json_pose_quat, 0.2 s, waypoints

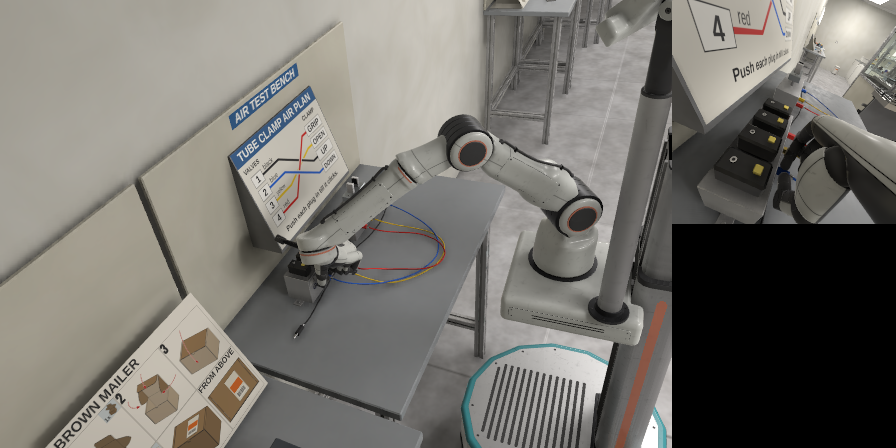R 657 205 39, 25 -1 -97, -10 -99 -2, 0, tips 22 53 154, 26 78 158, 10 64 89, -15 61 79, -32 60 72. Base. Camera 26 1228 1122, 39 -70 -60, -91 -40 -13
{"arm": {"position": [0.657, 0.205, 0.039], "rotation": [0.001, -0.991, 0.053, -0.124], "gripper": 0.000, "thumb": [0.022, 0.053, 0.154], "index": [0.026, 0.078, 0.158], "middle": [0.010, 0.064, 0.089], "ring": [-0.015, 0.061, 0.079], "little": [-0.032, 0.060, 0.072]}, "base": [0.000, 0.000, 0.000]}

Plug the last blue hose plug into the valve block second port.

{"arm": {"position": [0.655, 0.206, 0.039], "rotation": [0.004, -0.991, 0.050, -0.123], "thumb": [0.026, 0.066, 0.147], "index": [0.029, 0.063, 0.149], "middle": [0.010, 0.064, 0.088], "little": [-0.031, 0.060, 0.072]}, "base": [0.001, 0.000, -0.001]}
